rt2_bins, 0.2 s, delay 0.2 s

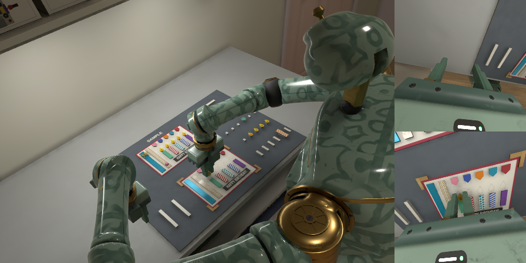R 454 -35 35, 0 -1 -100, -27 -96 0, 13. L 494 270 109, 0 0 -100, -26 -96 0, 60. Base. Camera 35 591 893, 43 -60 -67, -85 -51 -8

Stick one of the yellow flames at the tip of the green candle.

0 128 129 127 128 128 128 227 128 128 128 128 128 128 116 128 128 128
